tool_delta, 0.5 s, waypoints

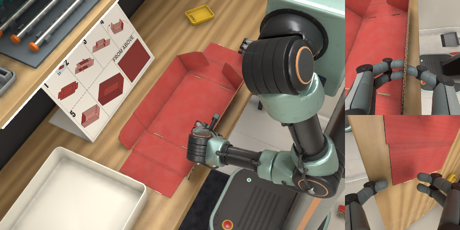R 229 1179 1051, -36 85 38, -79 -49 36, 53, tips 0 -35 133, 12 34 134, -12 35 133. L 62 1147 715, 17 73 66, 86 21 -46, 0, tips 0 11 128, 12 -3 130, -12 -4 130. Base. Camera 1202, -4 82 56, 100 5 0

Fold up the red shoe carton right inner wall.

R500500500500500500501t500498501i500499500m500500500 L521492477500500499501t500488491i500510493m500512492 B500500500
